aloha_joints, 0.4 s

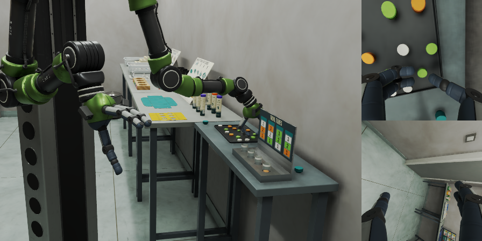R joints 9 -25 141 0 -99 0, 428 -273 230, 83 -13 -54, 53 -8 84, 126, tips 0 -75 146, 12 74 147, -12 74 147. L joints 57 11 76 29 -52 136, 402 635 16, 6 3 -100, 91 40 7, 24, tips 0 21 130, 12 -20 131, -12 -20 131. Torso joints 767. Base. Camera 894 -847 484, -49 83 -26, 86 51 3
[1.001, 0.196, 1.325, 0.504, -0.910, 2.369, 0.19, 0.000, 0.021, 0.130, 0.012, -0.020, 0.131, -0.012, -0.020, 0.131, 0.152, -0.432, 2.459, -0.002, -1.721, -0.001, 1.00, 0.000, -0.075, 0.146, 0.012, 0.074, 0.147, -0.012, 0.074, 0.147, 0.767, 0.000, 0.000, 0.000]

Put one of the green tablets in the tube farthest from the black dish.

[1.002, 0.199, 1.297, 0.516, -0.886, 2.351, 0.06, 0.000, 0.013, 0.130, 0.012, -0.012, 0.131, -0.012, -0.010, 0.131, 0.152, -0.433, 2.459, -0.002, -1.721, -0.001, 1.00, 0.000, -0.075, 0.146, 0.012, 0.074, 0.147, -0.012, 0.074, 0.147, 0.768, 0.000, 0.000, 0.000]
